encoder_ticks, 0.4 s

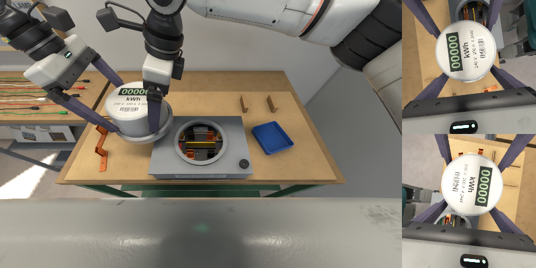R joints 100 5 -86 86 102 -78 -8, 413 125 184, -1 31 -95, 100 0 -1, 128. L joints 102 66 -88 111 112 -87 -43, 413 234 185, 0 -32 -95, -100 -1 0, 128. Torso joints 339. Base. Head 0 57. Camera 140 0 474, 54 0 -84, 0 -100 0
3183,2103,1073,3030,3212,1159,1958,128,3203,2794,1052,3307,3322,1061,1564,128,339,0,0,2048,2047,2701

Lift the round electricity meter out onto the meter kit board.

3164,1952,1074,2835,3191,1183,1913,128,3198,2849,1029,3218,3331,1042,1416,128,339,0,0,2048,2047,2700
